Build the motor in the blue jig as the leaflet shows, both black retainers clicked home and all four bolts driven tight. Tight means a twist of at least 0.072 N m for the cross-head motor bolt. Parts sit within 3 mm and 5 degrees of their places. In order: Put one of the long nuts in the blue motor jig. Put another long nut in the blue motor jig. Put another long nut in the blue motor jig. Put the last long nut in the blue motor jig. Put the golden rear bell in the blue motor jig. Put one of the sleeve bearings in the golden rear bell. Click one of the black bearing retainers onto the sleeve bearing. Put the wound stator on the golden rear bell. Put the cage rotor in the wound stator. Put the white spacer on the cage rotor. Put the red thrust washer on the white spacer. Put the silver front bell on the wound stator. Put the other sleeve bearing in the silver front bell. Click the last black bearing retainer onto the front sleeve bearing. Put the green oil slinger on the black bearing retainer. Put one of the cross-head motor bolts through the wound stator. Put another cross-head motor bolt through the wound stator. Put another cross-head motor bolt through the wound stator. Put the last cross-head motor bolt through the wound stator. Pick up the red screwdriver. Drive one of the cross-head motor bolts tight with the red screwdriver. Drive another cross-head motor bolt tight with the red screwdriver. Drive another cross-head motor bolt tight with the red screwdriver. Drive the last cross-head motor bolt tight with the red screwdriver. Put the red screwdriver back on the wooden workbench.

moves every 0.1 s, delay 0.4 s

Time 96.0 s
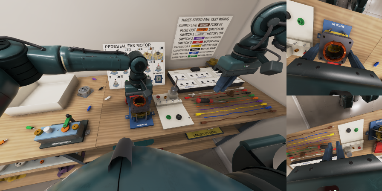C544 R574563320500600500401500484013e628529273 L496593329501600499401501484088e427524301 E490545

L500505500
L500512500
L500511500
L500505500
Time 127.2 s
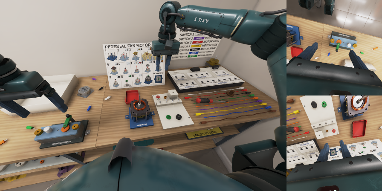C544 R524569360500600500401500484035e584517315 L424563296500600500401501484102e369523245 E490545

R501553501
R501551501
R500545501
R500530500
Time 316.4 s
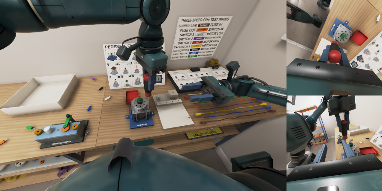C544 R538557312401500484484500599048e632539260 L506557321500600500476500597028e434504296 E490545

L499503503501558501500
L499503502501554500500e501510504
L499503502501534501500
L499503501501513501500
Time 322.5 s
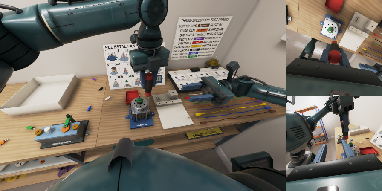C544 R538558312401500484484500599048e632539260 L506558322501600500595500532028e434513299 E490545

L498495501501476501500
L498496500501455501500e500488495
L500498498500446500500e500487495
L501499498499444500500
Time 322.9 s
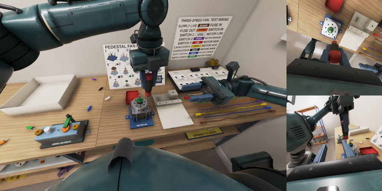C544 R538558312401500484484500599048e632539260 L506558322501600499594500534028e434512299 E490545

L500500498499443500500e501488495
L500501499499443500500
L501499499500443500500e501487494
L502499499500443500500
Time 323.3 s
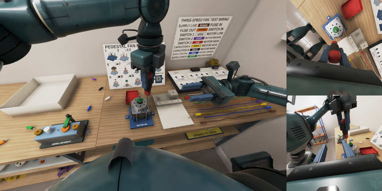C544 R538558312401500484484500599048e632539260 L505556322500600500546500589028e434508297 E490545

L502500498500443500500e503486493
L501500499499443500500
L501500500499444500500e504485491
L501500500500443500500
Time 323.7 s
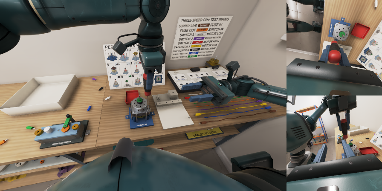C544 R538558312401500484484500599048e632539260 L506556321500600500462500593028e435502295 E490545

L502499500500443500500
L502500500500443500500e507486491
L501500501500443500500
L501500501500444500500e509485489
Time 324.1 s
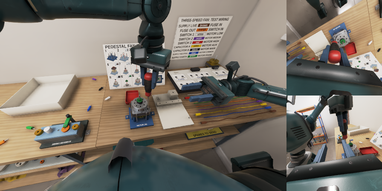C544 R538558312401500484484500599048e632539260 L506556321500600500405500532028e437496291 E490545

L501500501499444500500
L501500501499443500500e511485488
L500499502500443500500
L499499502500443500500e506492493
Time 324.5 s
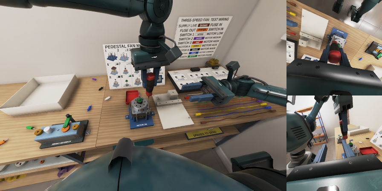C544 R538557312401500484484500599048e632539260 L507557321500600500414500450028e440490287 E490545

L499500501500443500500
L499501501500447500500
L500503500500467500500
L500506500500492500500
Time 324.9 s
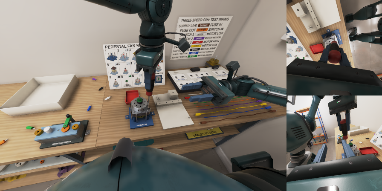C544 R538557312401500484484500599048e632539260 L507556322500600500482500402028e444485283 E490545

L501506499500522500500
L501506499500546500500e491512512
L500506499500556500500e490515514
L499506499500558500500e489517515
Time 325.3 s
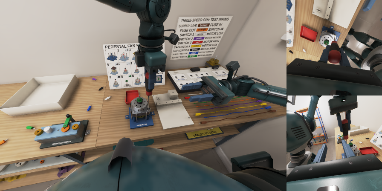C544 R538557312401500484484500599048e632539260 L506557323500600501530500405028e446482281 E490545

L499506499500559500500e489517514
L499506499500559500500e491517513
L498506500500559501500e492517512
L498506500500558501500e492517512
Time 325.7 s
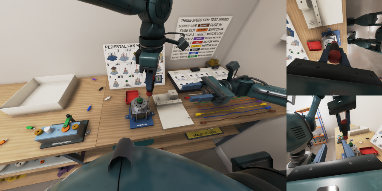C544 R538557312401500484484500599048e632539260 L507557322500600501458501409028e442487286 E490545

L498506500501558501500e492517511
L497506500501559500500e493517510
L497506501501559501500e494516509
L497506502501558501500e495516509
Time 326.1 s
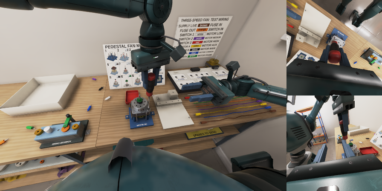C544 R538557312401500484484500599048e632539260 L507557321501600500404500473028e438494290 E490545

L497506502501558501500e495516508
L497506502501558500500e496515507
L498506503501559500500e497515507
L498506503502559501500e498514507
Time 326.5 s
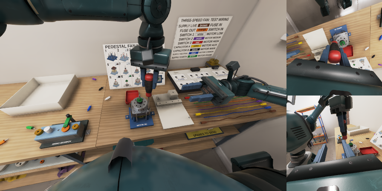C544 R538557312401500484484500599048e632539260 L506557321500600499416501555028e435500294 E490545

L499506503502558500500e498509504
L499506503502558500500e498509504
L499506503501558500500e499512505
L500506504501558500500e499513505
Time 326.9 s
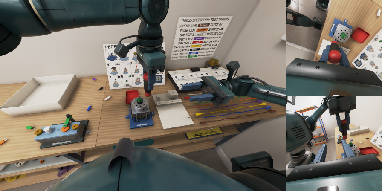C544 R538557312401500484484500599048e632539260 L506557321500600499487501599028e434506297 E490545

L500506503501559500500e499514505
L500506503501555500500e499514505
L500506502501534500500e499509503
L500506502501513500500
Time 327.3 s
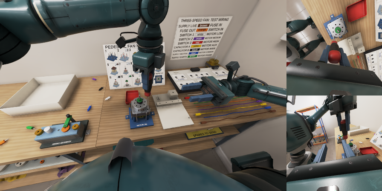C544 R538558312401500484484500599048e632539260 L505557322500600499566501575028e434509298 E490545

hold
hold
L499502501
L499498501501497500500
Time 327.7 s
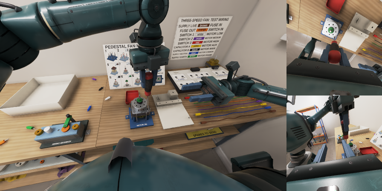C544 R538557312401500484484500599048e632539260 L506557322500600500595500533028e434512299 E490545

L499496501500477500500
L499495499500455500500e500489496
L500497499500445500500e500486495
L500499499500443500500
L500500498499443500500e501488495
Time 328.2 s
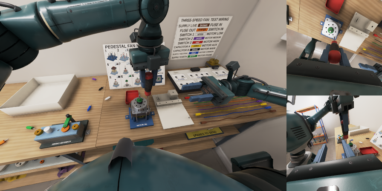C544 R538557312401500484484500599048e632539260 L505556322500600500592500538028e434511299 E490545

L501500498499443500500
L501499498499444500500e502487494
L501499499500444500500
L501500499500443500500e503486493
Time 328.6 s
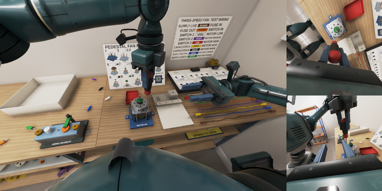C544 R538558312401500484484500599048e632539260 L505556322500600500535500594028e434506297 E490545

L502500499499443500500
L502499500499443500500e505486492
L501500500500443500500
L501500500500443500500e506485491
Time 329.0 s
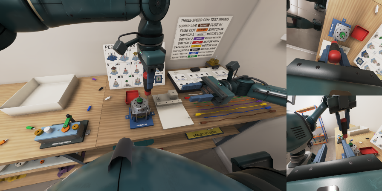C544 R538558312401500484484500599048e632539260 L506556321500600500453500588028e435500294 E490545

L502500500500443500500
L502499501500443500500e509485490
L501499501499444500500
L501499501499443500500e510486489
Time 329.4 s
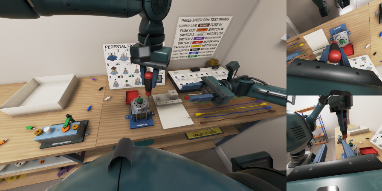C544 R538558312401500484484500599048e632539260 L506556321500600500402500522028e437494290 E490545

L501500502500443500500
L500499502500443500500
L499499501500444500500e506492493
L499500501500444500500
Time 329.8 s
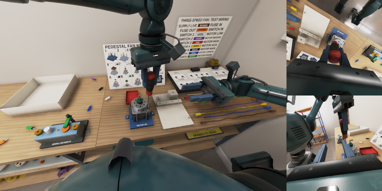C544 R538558312401500484484500599048e632539260 L507555321500600499419500441028e441488286 E490545

L500500500499447500500
L500500500500467500500
L500500500500488500500
L499500500
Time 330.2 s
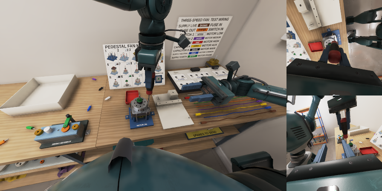C544 R538557312401500484484500599048e632539260 L507555322500600500492500400028e445484282 E490545

hold
hold
hold
L500501500
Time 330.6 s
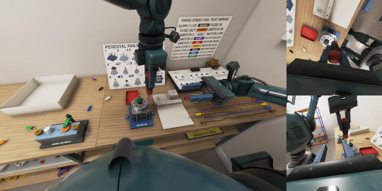C544 R538557312401500484484500599048e632539260 L507555322500600500532500405028e446482280 E490545

L499502500
L499503500
L500503500
L500505500
L500506500
